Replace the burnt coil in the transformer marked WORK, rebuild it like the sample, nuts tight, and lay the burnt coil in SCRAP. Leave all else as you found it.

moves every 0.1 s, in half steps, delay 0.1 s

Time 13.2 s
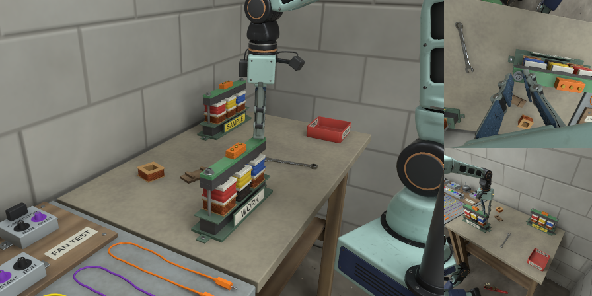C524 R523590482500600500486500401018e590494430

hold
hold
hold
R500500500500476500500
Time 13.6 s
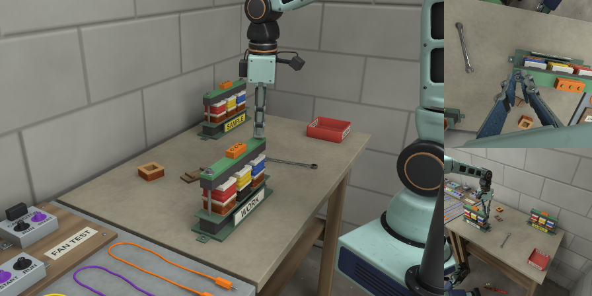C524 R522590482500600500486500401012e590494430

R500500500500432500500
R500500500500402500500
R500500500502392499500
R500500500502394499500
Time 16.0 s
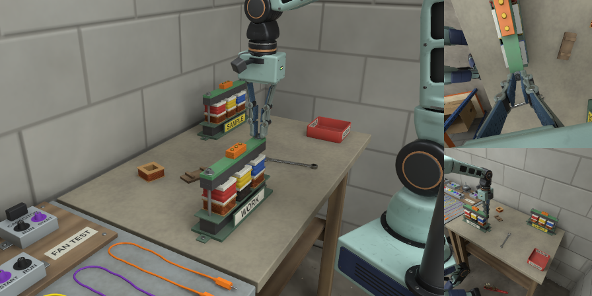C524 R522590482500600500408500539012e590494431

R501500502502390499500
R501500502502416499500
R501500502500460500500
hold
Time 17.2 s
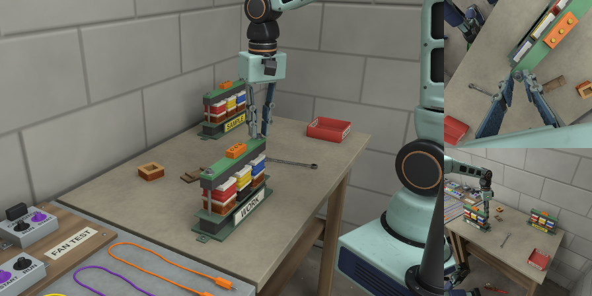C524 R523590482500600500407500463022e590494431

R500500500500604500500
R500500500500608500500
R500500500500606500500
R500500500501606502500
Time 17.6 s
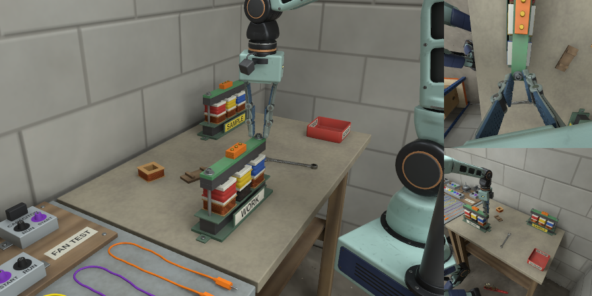C524 R523590482500600500409500542022e590494431

R500500500501608502500
R500500500498608501500
R498502501498608501500
R498502501500608500500
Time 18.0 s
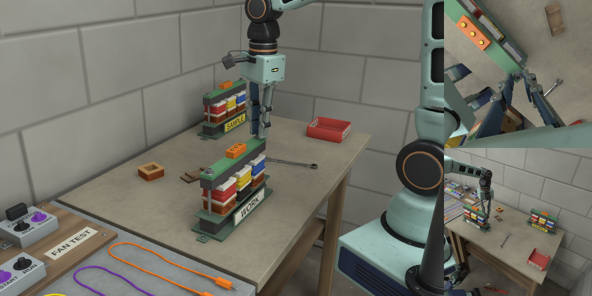C524 R523590482500600500458500591022e590494431

R500500500500608500500
R500498500498608501500
R500500500498608501500
R500500500500608500500
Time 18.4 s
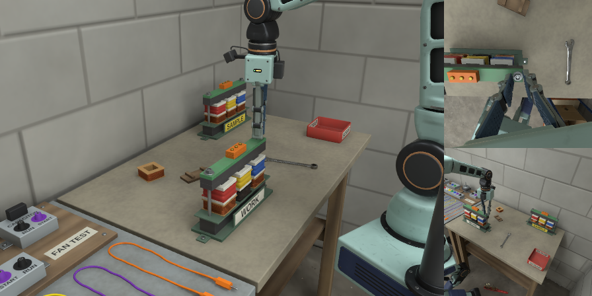C524 R522590482500600500546500589022e589494431

R500500500500608500500
R500500500501608502500
R500500500501606502500
R500500500498606501500
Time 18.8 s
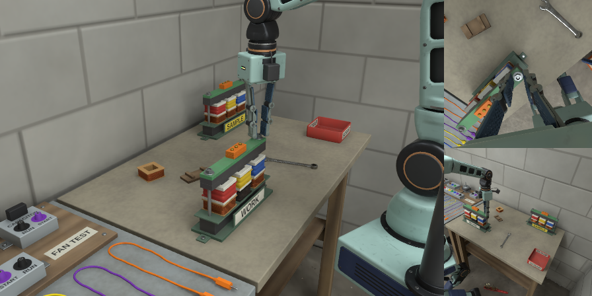C524 R522590482500600500596500529022e590494430

R500500500498610501500
R500500500500606500500
R500500500500608500500
R500500500501608502500
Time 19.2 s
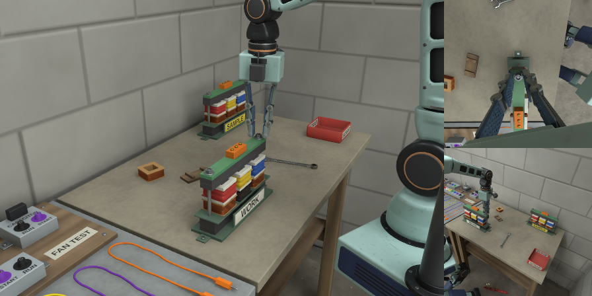C524 R522590482500600500587500451022e589494431

R500500500501608502500
R502500499498610501500
R500500500498608501500
R500500500500600500500
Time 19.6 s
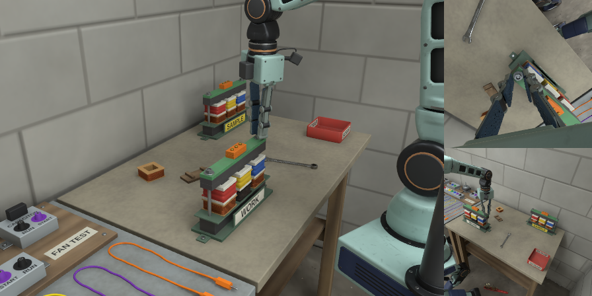C524 R523590482500600500524500403022e589494430

R499500498500562500500
R500500500500524500500
hold
R500500500500500500478
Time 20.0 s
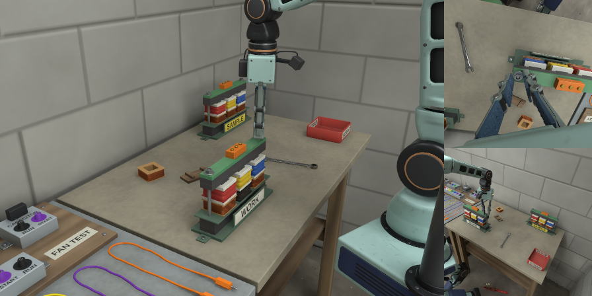C524 R522590482500600500486500401022e589494430

hold
hold
hold
hold
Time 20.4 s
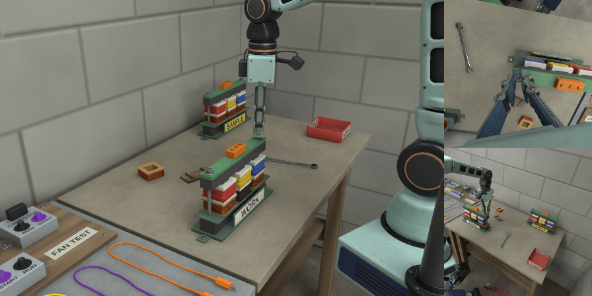C524 R522590482500600500486500401013e589494430

hold
R500500500500492500500
R500500500500454500500
R500500500500414500500
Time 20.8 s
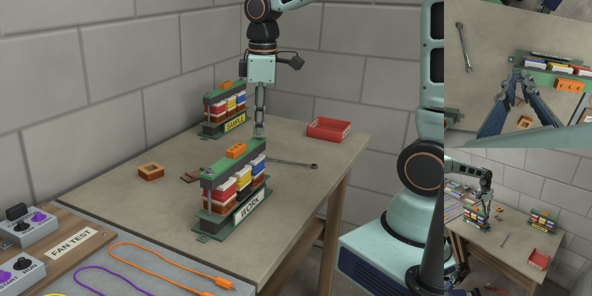C524 R522590482500600500488500401012e589494430

R500500500500396500500
R500500500502392499500
R500500500502394499500
R500500500500392500500
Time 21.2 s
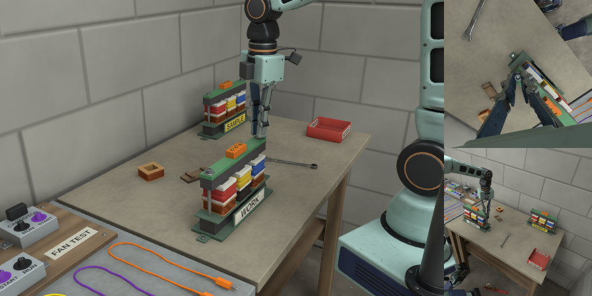C524 R522590482500600500564500423012e590494430

R500500500500392500500
R500500500500390500500
R500500500502392499500
R500500500502392499500
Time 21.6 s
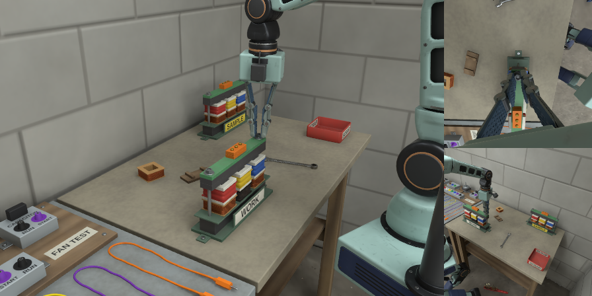C524 R522590482500600500598500482012e590494430

R500500500502392499500
R500500500501392497500
R500500500501392497500
R500500500500392500500
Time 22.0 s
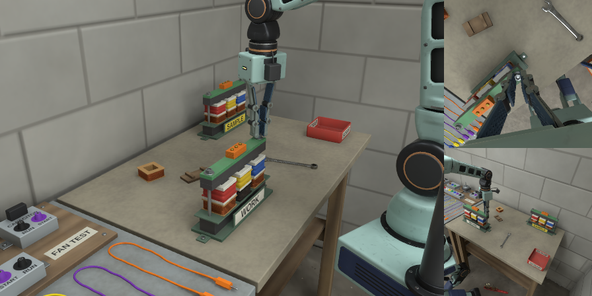C524 R522590482500600500574500567012e590494431

R500500500500392500500
R500500500502394499500
R500500500502392499500
R500500500502390499500
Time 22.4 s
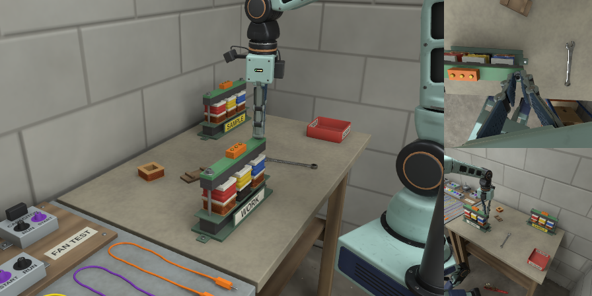C524 R522590482500600500504500600012e590494431

R500500500502392499500
R500500500502392499500
R500500500501392497500
R500500500501394497500
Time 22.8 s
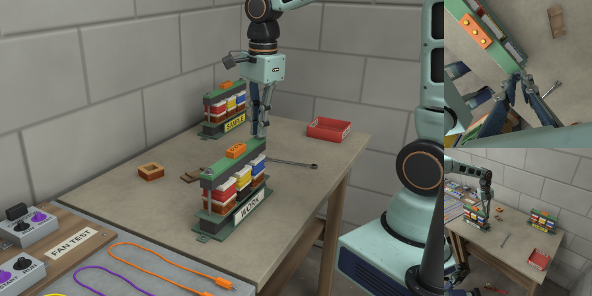C524 R522590482500600500437500578012e590494430

R501500502500392500500
R501500502500392500500
R500498500502392499500
R500498500502400499500
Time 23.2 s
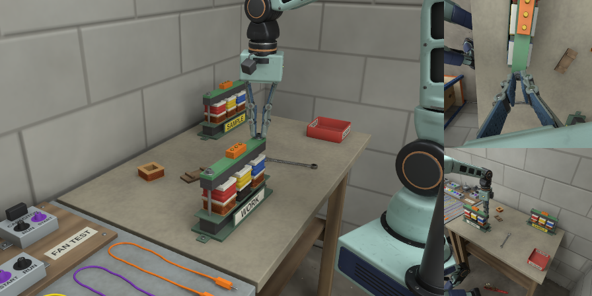C524 R522589482500600500400500509012e590494431

R500500500500436500500
R501500502500478500500
hold
hold
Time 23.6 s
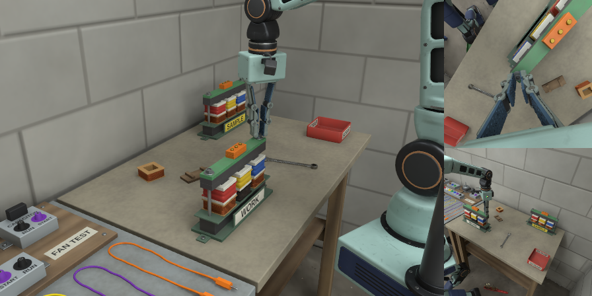C524 R522589482500600500407500462012e590494431

R500500500500500500510
hold
hold
hold
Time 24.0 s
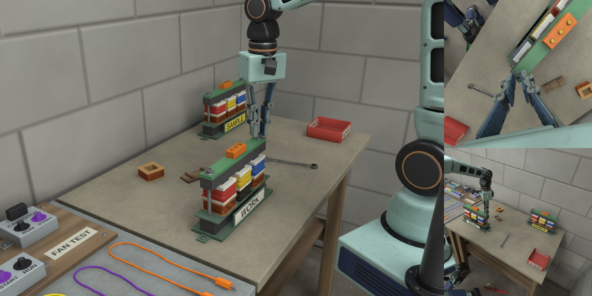C524 R522589482500600500408500462022e590494431

R500500500500508500500
R500500500500544500500
R500500500500584500500
R500500500500604500500
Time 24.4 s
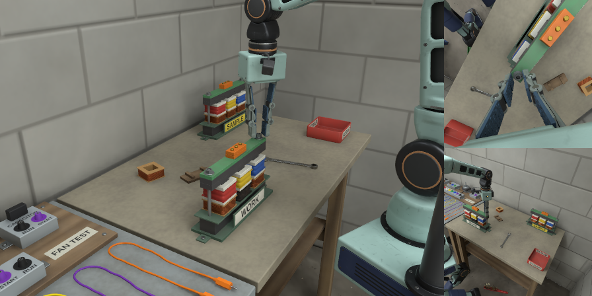C524 R522589482500600500401500483022e590494431

R500500500500608500500
R500500500500606500500
R500500500500608500500
R500500500499610503500
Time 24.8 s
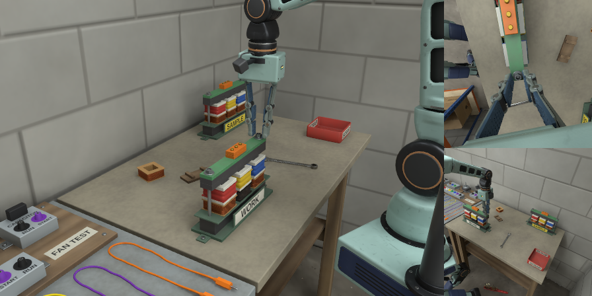C524 R522589482500600500419500559022e590494431

R500500500499608503500
R500500500500606500500
R498500501500606500500
R500500500498606501500
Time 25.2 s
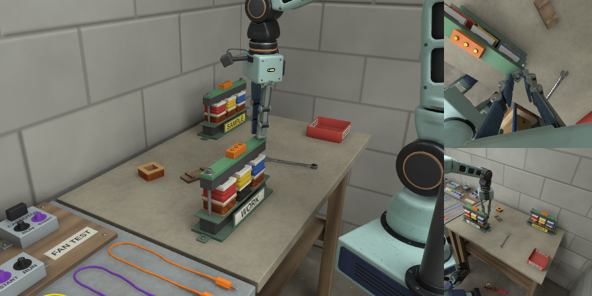C524 R522589482500600500488500599022e590494431

R500500500498608501500
R500500500500608500500
R500500500500608500500
R500500500500608500500
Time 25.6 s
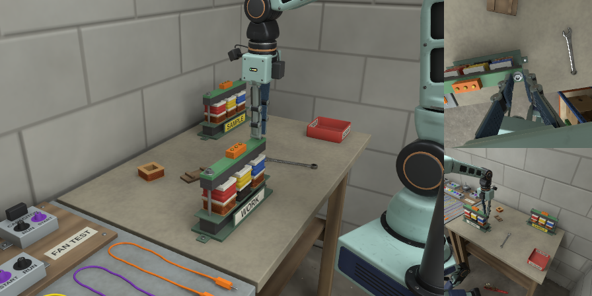C524 R522589482500600500555500584022e590494431

R500500500498608501500
R500500500499608503500
R500500500501608502500
R500500500500610500500
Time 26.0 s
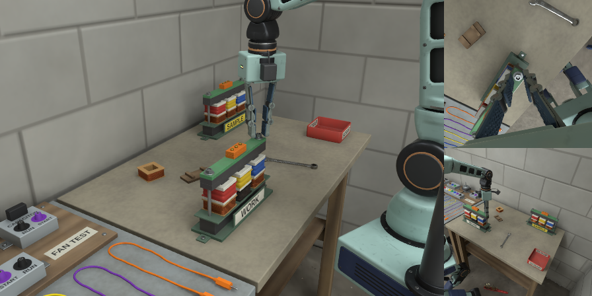C524 R522589482500600500600500508022e590494430

R500500500498606501500
R500500500498606501500
R500500500500608500500
R500500500500608500500
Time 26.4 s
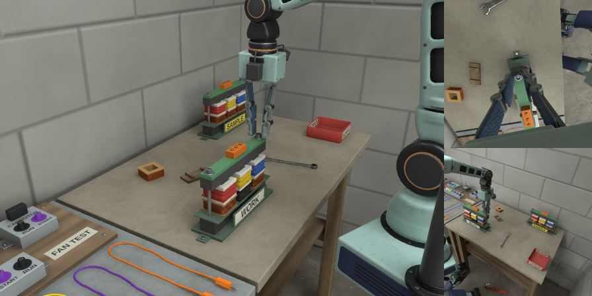C524 R522589482500600500575500434022e589494431

R500500500500608500500
R500500500500608500500
R500500500500600500500
R500500500501564502500
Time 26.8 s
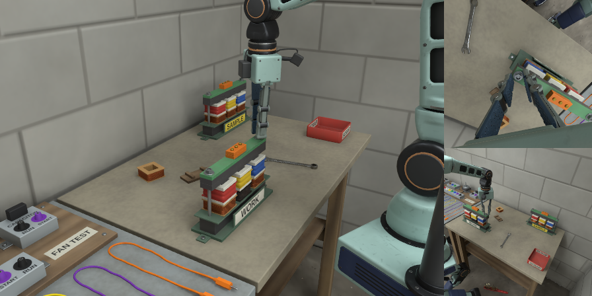C524 R522589482500600500515500401022e589494431

hold
R500500500500504500500
R500500500500500500478
hold
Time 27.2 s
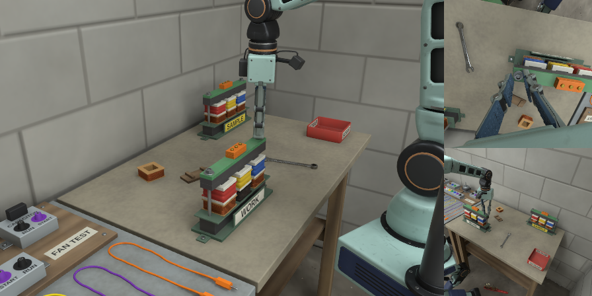C524 R522589482500600500486500401022e590494430

hold
hold
hold
hold
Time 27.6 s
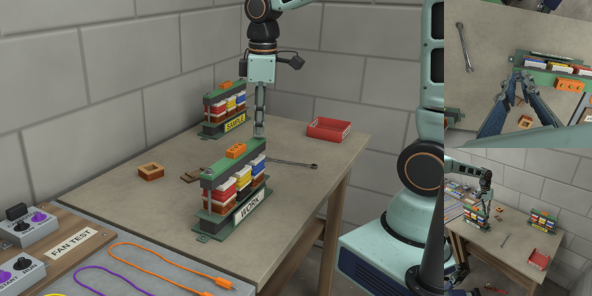C524 R522589482500600500487500401012e590494430

R500500500500492500500
R500500500500458500500
R500500500500420500500
R500500500500400500500
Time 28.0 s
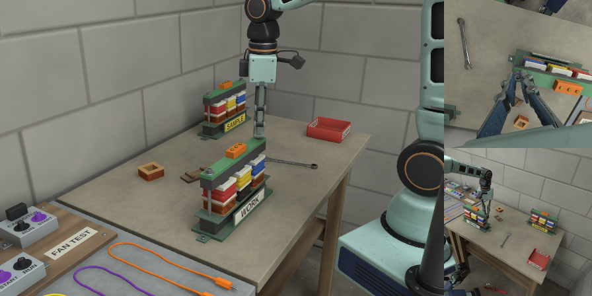C524 R522589482500600500500500400012e590494430

R500500500502396499500
R500500500502398499500
R500500500501398497500
R500500500501398497500
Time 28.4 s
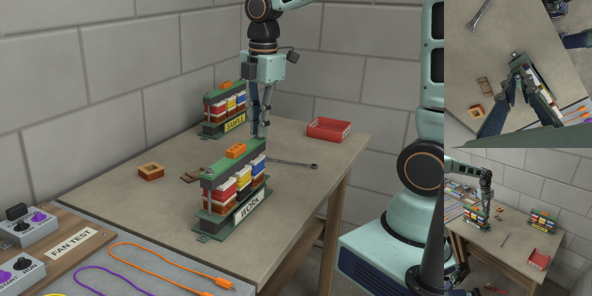C524 R522589482500600500575500434012e590494430

R500500500500394500500
R500500500500396500500
R500500500502398499500
R500500500502396499500
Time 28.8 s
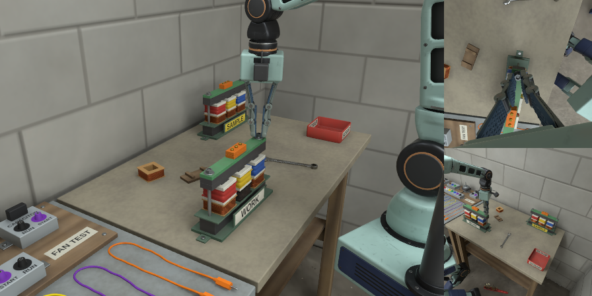C524 R522589482500600500600500495012e590494430

R500500500499396498500
R500500500499396498500
R500500500502398499500
R500500500502396499500
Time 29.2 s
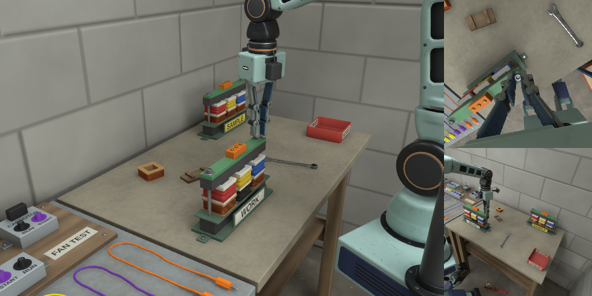C524 R522589482500600499575500566012e590494431

R500500500502398499500
R500500500500396500500
R500500500500398500500
R500500500502398499500
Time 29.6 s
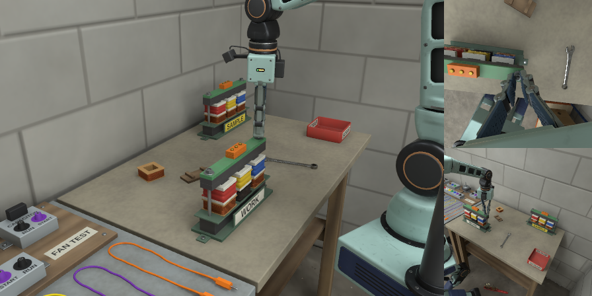C524 R522589482500600500497500600012e590494430

R500500500502396499500
R500500500502396499500
R500500500502398499500
R500500500502398499500
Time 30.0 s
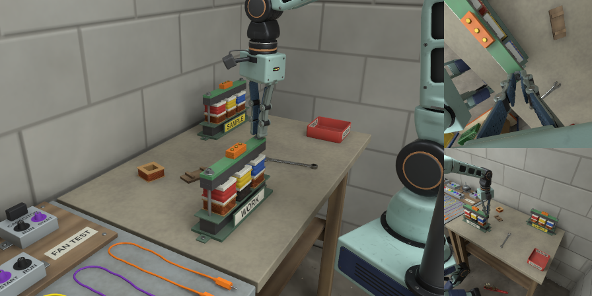C524 R522589482500600500428500570012e590494430

R500498500499404498500
R501496502499440498500
R500494500500478500500
R500496500
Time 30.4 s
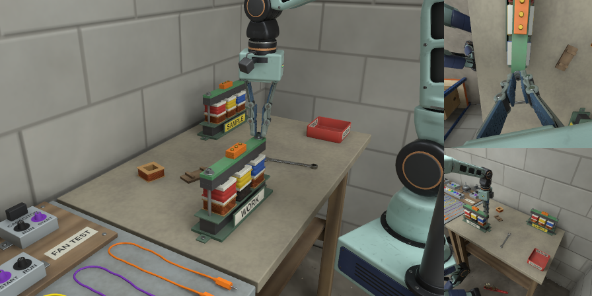C524 R522589482500600500402500522012e590494431

hold
hold
R498474505500504500500
R495452513500516500500
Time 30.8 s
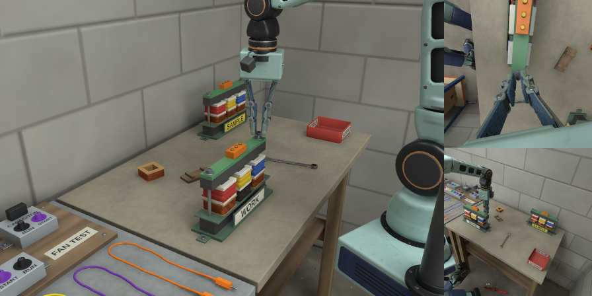C524 R522588482500600500402500522012e590494430

R488462535500548500500
R481492552500578500500
R477522558498592501500
R480538554500596500500
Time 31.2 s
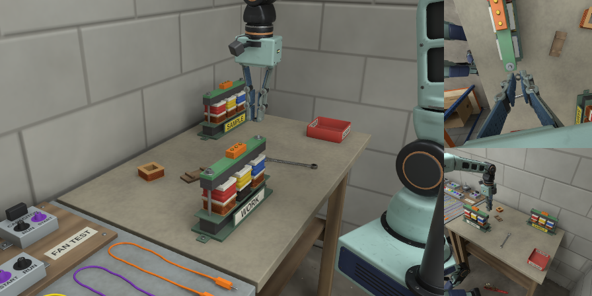C524 R520582489500600500414500552012e587494434

R481548553501598502500
R480550550501596502500
R482552546501596502500
R486556540501590502500
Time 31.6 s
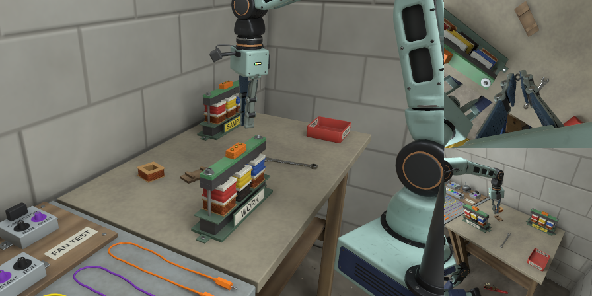C524 R515593502500600499478501598012e577499446

R487570533501570502500
R489584528500546500500
R493598519502524499500
R497600508
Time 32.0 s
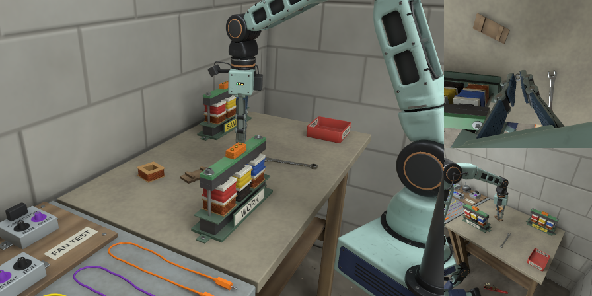C524 R513607508500600499522501598012e571502451

R498584501
R500562500
R500538500
R502522499
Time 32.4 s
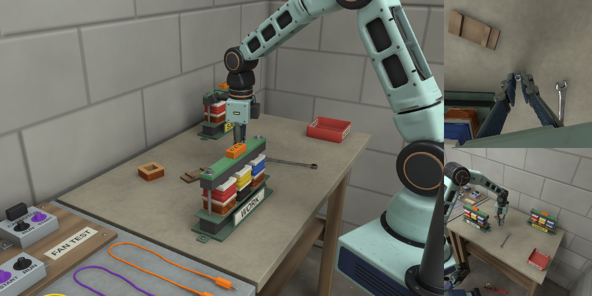C524 R513625509500600500525500597012e566507457

R500510500
hold
hold
R500500500498500501512
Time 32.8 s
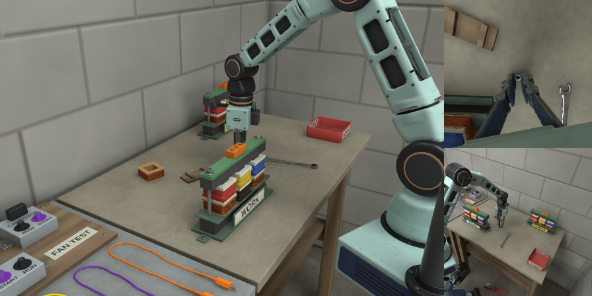C524 R513628509500600500525500597012e565507458

hold
R500500500500500500500
hold
R500494500
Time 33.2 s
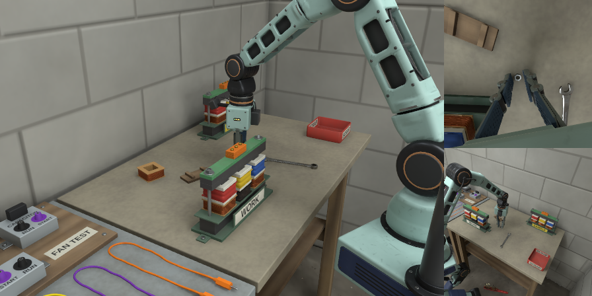C524 R513628509500600500525500597024e565508458

R500470500
R500442496
R497418486500508500500
R495406476500520500500
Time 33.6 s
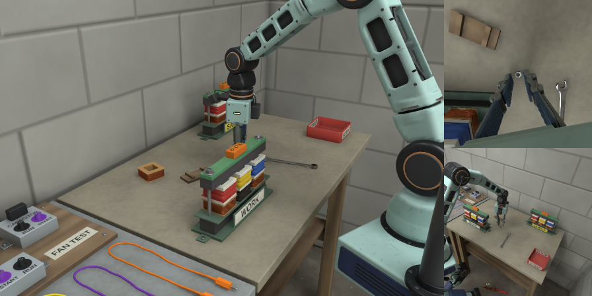C524 R513619508500600500526500597024e569504454

R492404464500544500500
R488408452500568500500
R485416441498582501500
R482424435497584499500
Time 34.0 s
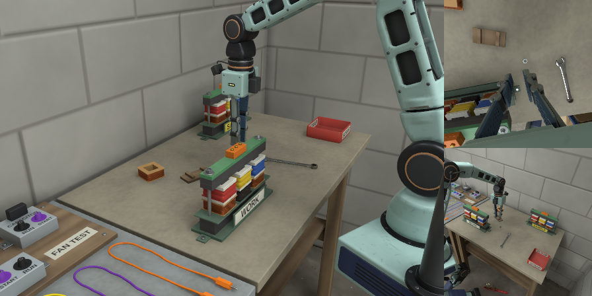C524 R510599499500600501560500580024e574499443

R480432427497586499500
R478440417498588501500
R478456408498590501500
R476472405498590501500
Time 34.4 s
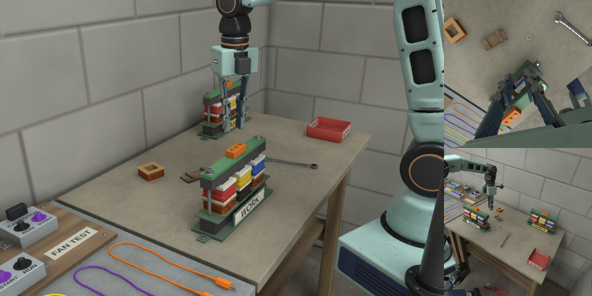C524 R506584483500600501596500527024e579496434

R474486401497586499500
R474494399497582499500
R473500398498582501500
R473500398498582501500
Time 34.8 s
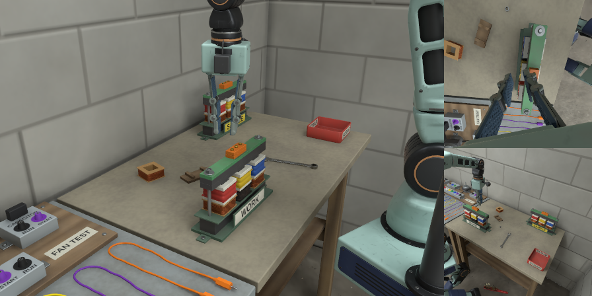C524 R500582461500600500594500465024e581495429

R474500401498580501500
R474500406498578501500
R480500423498564501500
R487500446498544501500
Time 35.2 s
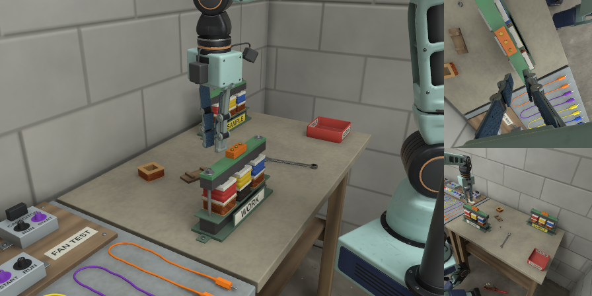C524 R494582441500600501560500420024e580495426

R493500472498524501500
hold
hold
hold
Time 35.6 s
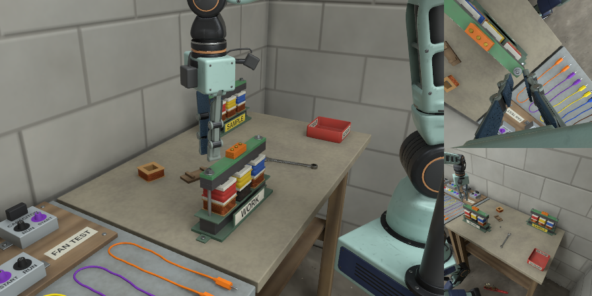C524 R493582435500600500546500411024e580495425

R500524500500500500500
R499544503500502500500
R499544503
R501528502
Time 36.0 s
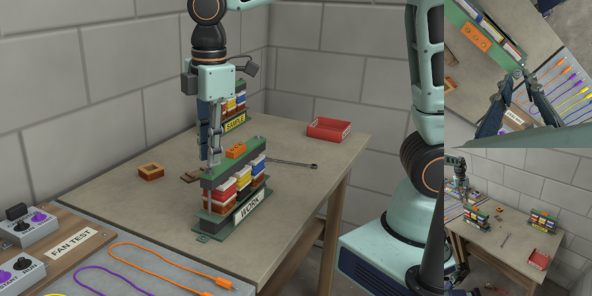C524 R493588436500600500546500411024e578495426

R502514499
hold
hold
R500500500500500500476
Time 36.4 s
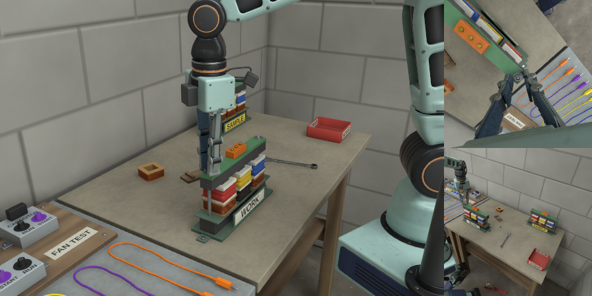C524 R493590436500600500546500411024e578496426

hold
hold
hold
hold
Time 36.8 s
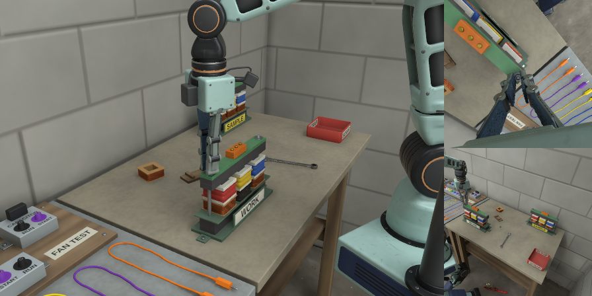C524 R493590436500600500546500411012e578496426

hold
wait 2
R500500500500456500500
R500500500500412500500
R500500500502394499500
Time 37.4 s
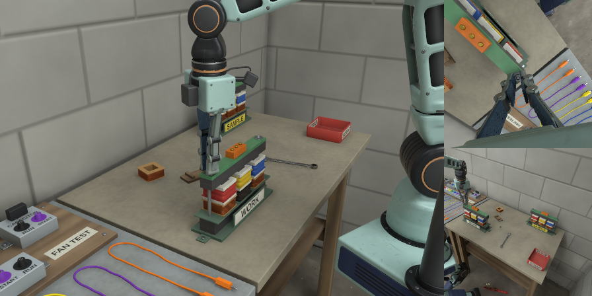C524 R493590436500600500564500423012e578496426

R500500500502394499500
R502500499502392499500
R502500499500392500500
R502500499500392500500
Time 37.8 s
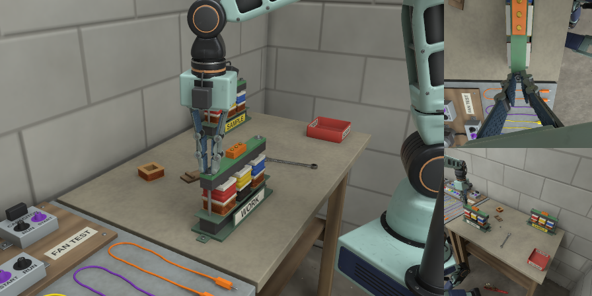C524 R493590436500600500598500481012e578496427

R502500499502394499500
R502500499502396499500
R502500499501394497500
R504500498501394497500
